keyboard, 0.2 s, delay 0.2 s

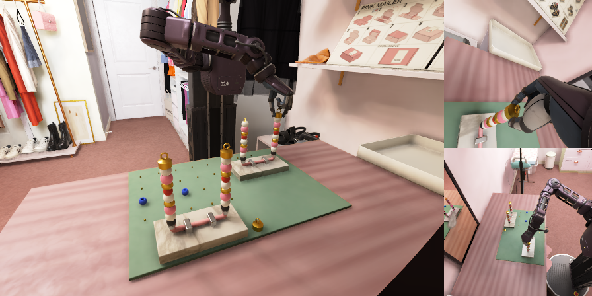R 182 172 655, 0 100 -1, 96 0 -28, 10, tips 8 23 105, 18 53 106, 6 38 63, -8 35 56, -17 33 50. Base. Camera 370, 0 41 91, 100 -1 0

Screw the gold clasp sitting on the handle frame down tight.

> thumb -2 -12 3 index -2 12 3
